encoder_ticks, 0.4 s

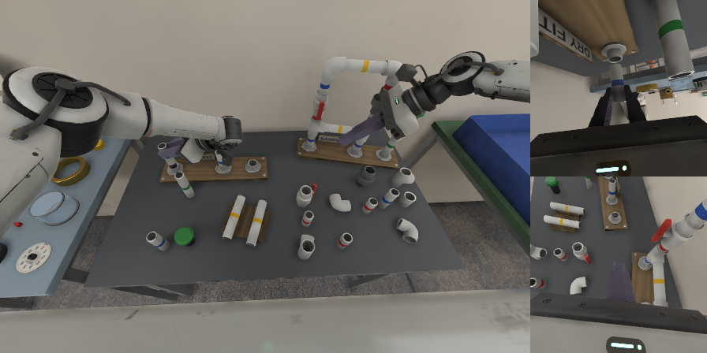R joints 103 56 -121 82 -43 53 -71, 548 -246 171, 16 58 -80, 97 -26 1, 0. L joints 88 4 -133 62 -114 97 -40, 584 291 113, 23 85 -47, -97 26 0, 25. Torso joints 362. Base. Head -2 54. Camera 143 -3 571, 58 -2 -81, -4 -100 0
3221,2685,674,2985,1561,2646,1244,0,3054,2089,531,2753,756,3149,1594,25,362,0,0,2048,2023,2667

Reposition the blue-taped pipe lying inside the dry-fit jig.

3221,2685,674,2985,1561,2646,1243,0,3049,2098,528,2759,753,3139,1601,0,362,0,0,2048,2022,2666
